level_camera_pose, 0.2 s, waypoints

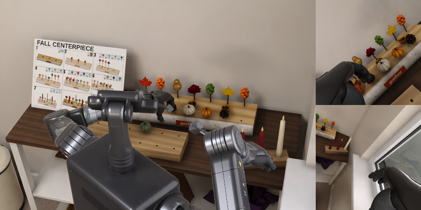R 161 987 907, 0 100 0, 72 0 69, 96, tips 15 -12 123, 21 106 124, 4 106 125, -13 107 122, -28 104 102. L -45 1319 1561, 11 97 22, -44 25 -86, 57, tips 15 -11 124, 24 -82 125, 7 -83 125, -10 -40 66, -21 -40 59. Base. Camera 1446, -4 63 77, 100 6 0
R540747477500600500572500569096t500500500i500500500m500500500r500500500l500500500 L489830640511597522456525414057t500500500i500500500m500500500r500500500l500500500 B500500500

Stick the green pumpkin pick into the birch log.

L474831638511597521456524414057t500499500
